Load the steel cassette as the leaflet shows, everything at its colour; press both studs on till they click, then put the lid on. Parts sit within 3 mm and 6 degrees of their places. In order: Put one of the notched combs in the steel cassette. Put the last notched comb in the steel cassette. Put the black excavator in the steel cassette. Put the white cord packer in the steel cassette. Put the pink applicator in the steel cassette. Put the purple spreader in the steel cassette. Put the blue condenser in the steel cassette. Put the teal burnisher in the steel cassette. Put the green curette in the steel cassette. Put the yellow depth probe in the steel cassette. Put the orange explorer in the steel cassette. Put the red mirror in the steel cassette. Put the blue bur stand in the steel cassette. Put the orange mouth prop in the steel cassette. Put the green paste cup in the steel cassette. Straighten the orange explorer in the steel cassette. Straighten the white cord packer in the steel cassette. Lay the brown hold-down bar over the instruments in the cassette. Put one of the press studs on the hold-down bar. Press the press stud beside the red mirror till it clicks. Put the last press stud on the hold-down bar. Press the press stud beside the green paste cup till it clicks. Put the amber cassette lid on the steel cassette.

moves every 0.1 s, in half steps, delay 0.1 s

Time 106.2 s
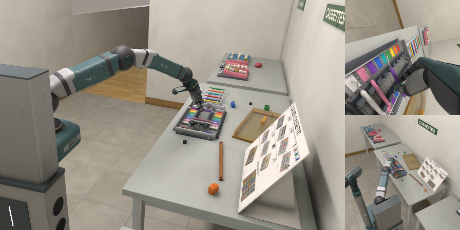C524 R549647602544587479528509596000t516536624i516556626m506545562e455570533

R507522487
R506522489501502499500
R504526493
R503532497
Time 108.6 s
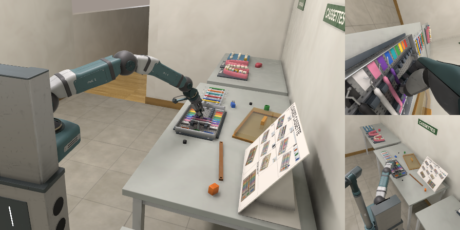C524 R551658600544587479530508595000t515536624i516556626m506545562e457575533

Rt500499500i500501500
Rt500497500i500503500
Rt500496500i500504500
hold
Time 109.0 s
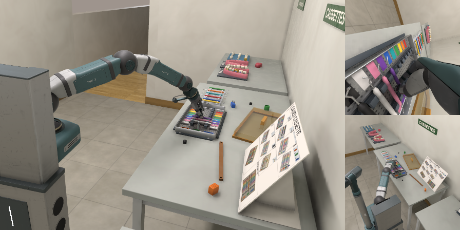C524 R551657600544587479530508595002t515534624i516558626m506545562e457575533

Rt500499500i499504500m500500502
Rt500501500m500499504
Rm500498503
Rm500498503
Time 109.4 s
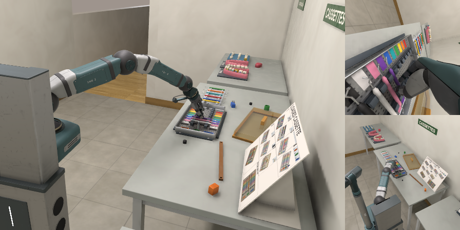C524 R551657600544587479530508595006t515532624i515562626m507545564e457575533

R501500501i500499500m500498504
R501498501m500498504
R500496503m500501506
R500492503i500499499
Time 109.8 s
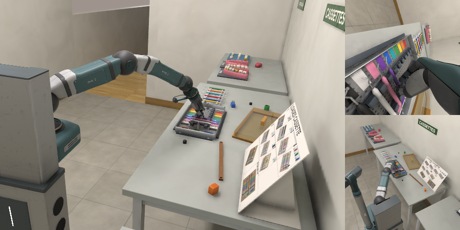C524 R551657600544587479530508595004t515533624i515562626m507542569e457575533

R500488503m500501504
R500478500
R497468503m500500502
R484462516500498500500
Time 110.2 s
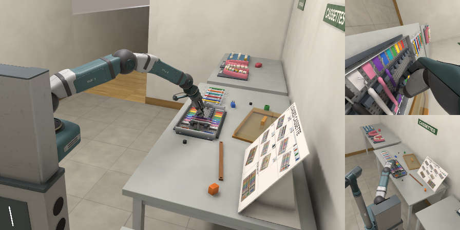C524 R551654601544587479530508595004t515533624i515561625m507543574e457574533

R470460533500494500500
R452474554500490500500
R439490569501488501500
R434500578501488501500
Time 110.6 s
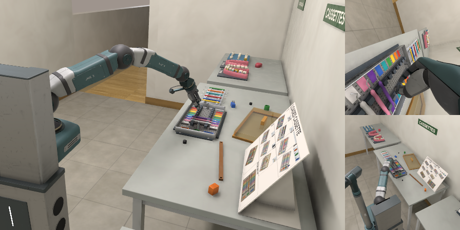C524 R544647609545587481525508597004t515533624i515561625m507543574e453570535

R434500578501488501500
R437500572501488501500
R444500562501490501500
R458500548500492500500
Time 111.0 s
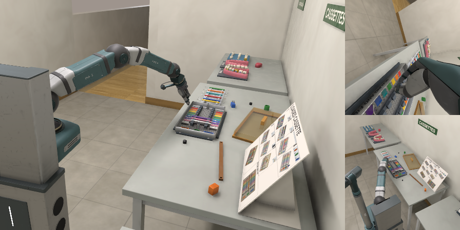C524 R531647625546588486516507598004t515533624i515561625m507543574e448571541

R470500533500494500500
R483500517
hold
hold
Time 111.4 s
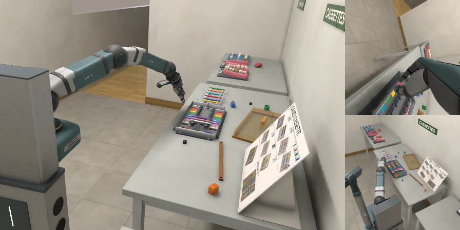C524 R526647630546588488513507599004t515533624i515561625m507543574e446572544

hold
B503500499
R500500500 B511500496
B524500491
B536500486
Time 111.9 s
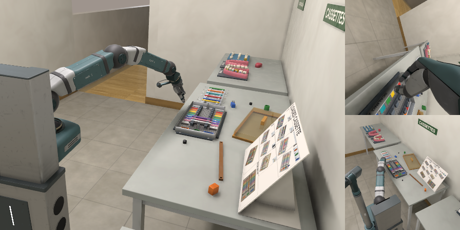C524 R527647631546588488513507599004t515533624i515561625m507543574e446572546

B547499483
B556499479
R503500500 B563499478
B566499477
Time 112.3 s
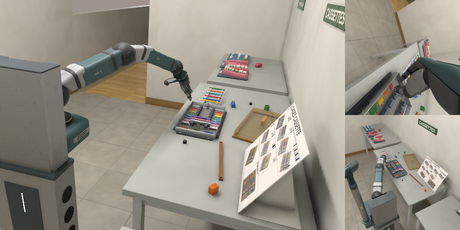C524 R539647642545588486518507598004t515533624i515561625m507543574e454572561

B567498476
B566498476
B562499479
B555499482
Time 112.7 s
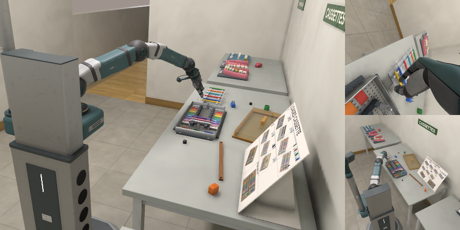C524 R558647658544588482525507597004t515533624i515561625m507543574e467572583

R497498500 B546499483
B535499487
B523500493
hold
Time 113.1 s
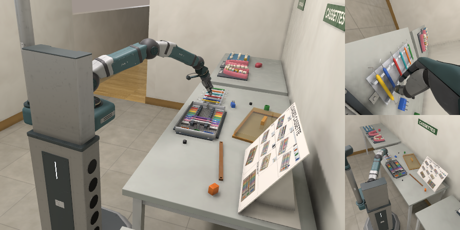C524 R572648670543588480529507595004t515533624i515561625m507543574e477572598

hold
hold
hold
hold
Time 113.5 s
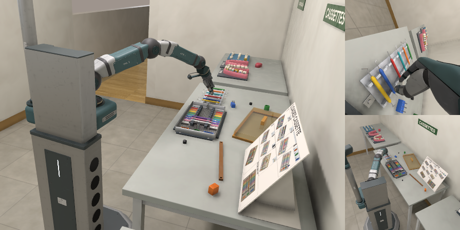C524 R573647671543588480530507595004t515533624i515561625m507543574e479572600

hold
hold
R501514501
R503528503
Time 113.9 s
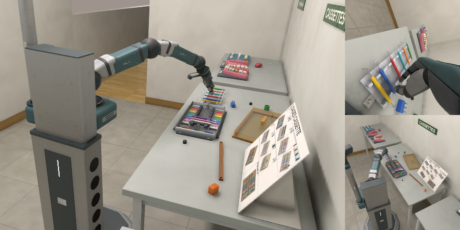C524 R573647671543588480530507595004t515533624i515561625m507543574e479572600

R501540501
R500544500
R499536501
R499526501
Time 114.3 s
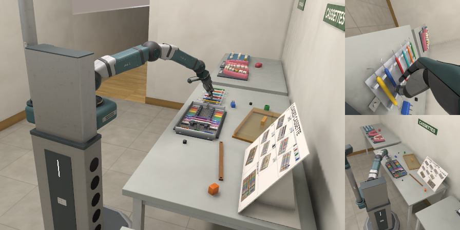C524 R573654671543588480530507595004t515533624i515561625m507543574e480577601

R500514500
hold
R500500500
Rt500504500i501496500
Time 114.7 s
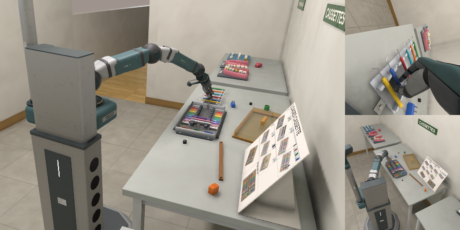C524 R573658672543588480530507595004t515533624i515561625m507543574e480579602

hold
Rt500504500
Rt500499500i500496500
Rt500503499i500497499m500500499
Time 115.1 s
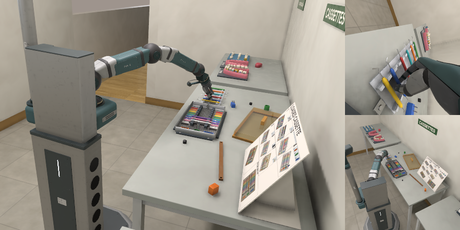C524 R573658672543588480530507595000t515536625i516558625m507543575e480579602

Rt501507498i501494498m500500497
Rt501509497
Rt501509498i501494498m500500497
Rm500500497
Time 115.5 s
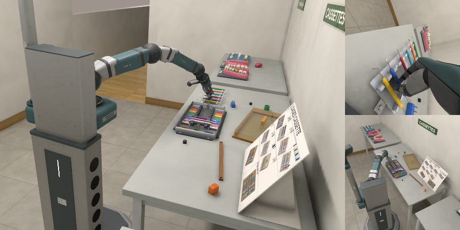C524 R573658672543588480530507595000t515537624i516557625m507543572e480579602

Rm500500497
Ri501493498m500500497
R500498500m500500497
R500486500
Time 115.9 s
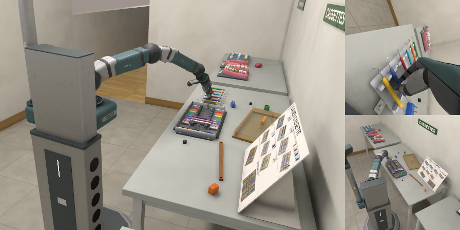C524 R573658672543588480530507595000t515537624i516557625m507543569e480579602

R501472499m500500497
R506454492500502500500
R513448479500504500500t500507498m500500497
R530460453500508500500
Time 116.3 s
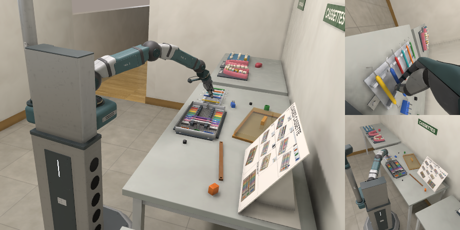C524 R574651670543588480530507595000t515537624i516557625m507544565e480576601

R546480431499512501500
R554494418499514501500m500501498
R555500416499514501500
R555498416499512499500
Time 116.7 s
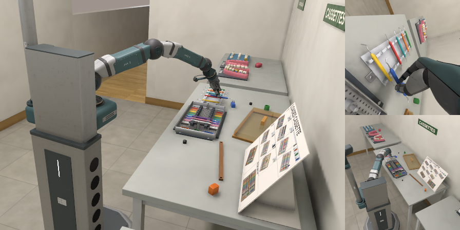C524 R583647656540588476538508592000t515537624i516557625m507544563e482572595

R554500418499512499500
R549500425499512501500
R542500435499510501500
R531500452500508500500
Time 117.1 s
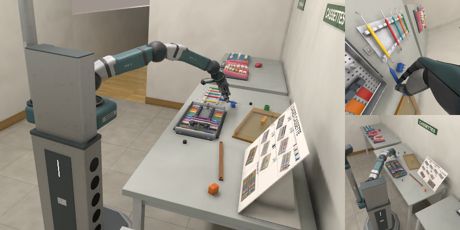C524 R593647640538588472546509588000t515537624i516557625m507545562e487573589

R520500466500506500500
R511500480
hold
hold
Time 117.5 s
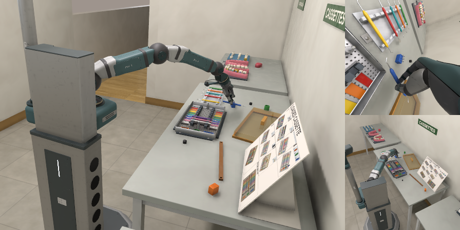C524 R596647634537588470549509587000t515537624i516557625m507545562e489575586

hold
B497500501
B488500505
B476500512
B463499519
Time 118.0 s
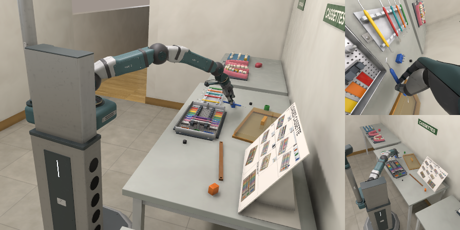C524 R596648633537588470549509587000t515537624i516557625m507545562e488575584

B452499525
R497498500 B443498527
R499498499 B437498529
B434498530
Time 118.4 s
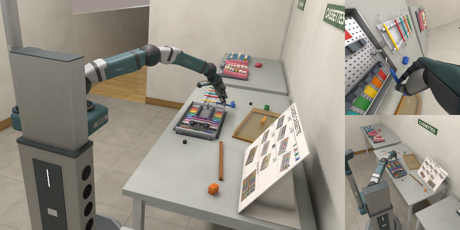C524 R582647627539588473543509590000t515537624i516557625m507545562e478575571

B434498529
Rt502507498 B436498529
B441498527
B448499522
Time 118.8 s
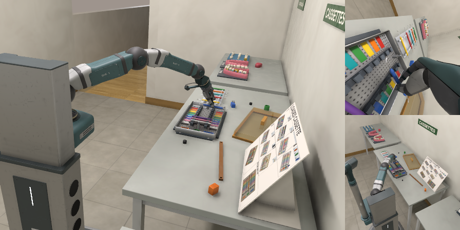C524 R564647616541588476535509593000t515537624i516557625m507545562e465575552

B458499517
R501502501 B470499513
B483500508
hold
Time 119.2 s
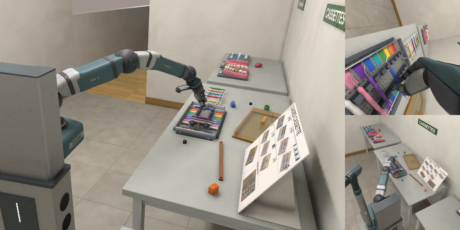C524 R553647607542588479530509595000t516537624i516557625m507545562e458575538

hold
hold
hold
hold
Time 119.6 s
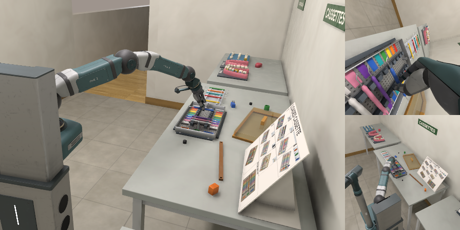C524 R552647607542588479529509595000t516537624i516557625m507545562e458575537

R501516499
R501532499
R500540497
R500538497
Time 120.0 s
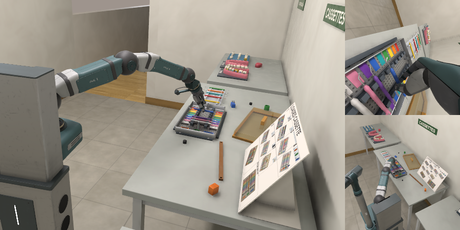C524 R553651606542588479529509595000t516537624i516557625m507545562e458576537

R499534499
R500526500
R500514500
hold
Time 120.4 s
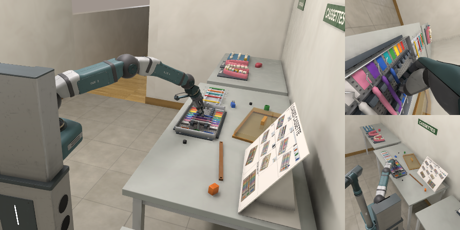C524 R553657606542588479530509595000t516537624i516557625m507545562e459580537

hold
R500502500
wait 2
R500496500
R499494499t500505498i500494498
